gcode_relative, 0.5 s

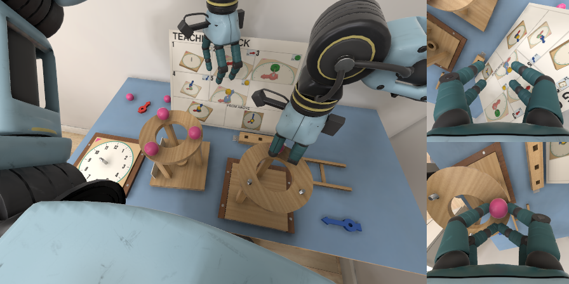R 338 -57 202, -1 -9 -100, 98 -19 0, 21, tips 19 -18 130, 19 20 131, -19 5 126, -19 -5 126. L 483 149 250, 1 -1 -100, 69 72 0, 42, tips 19 29 131, 19 -29 131, -19 -29 131, -19 29 131. Head 21 58. Camera 117 25 517, 49 19 -85, 36 -93 0

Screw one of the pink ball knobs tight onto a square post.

T1 G91 G1 X-9.1 Y15.7 Z-0.2 A0.2 B-0.3 C-62.4 S6.6
